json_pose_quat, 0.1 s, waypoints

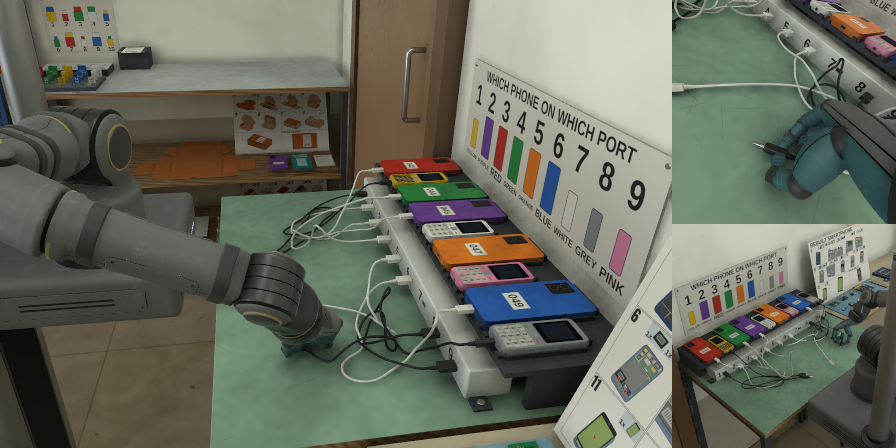R 346 -195 1, -26 30 -92, 90 42 -12, 1, tips 14 28 91, 16 46 92, 5 37 58. Base. Camera 297 -776 502, 14 88 -46, 99 -15 1
{"arm": {"position": [0.346, -0.195, 0.001], "rotation": [0.193, -0.537, -0.820, -0.055], "gripper": 0.001, "thumb": [0.014, 0.028, 0.091], "index": [0.016, 0.046, 0.092], "middle": [0.005, 0.037, 0.058]}, "base": [0.000, 0.000, 0.000]}

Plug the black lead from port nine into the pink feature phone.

{"arm": {"rotation": [0.189, -0.536, -0.821, -0.055], "gripper": 0.000, "thumb": [0.015, 0.032, 0.089], "index": [0.016, 0.043, 0.090], "middle": [0.005, 0.037, 0.057]}}
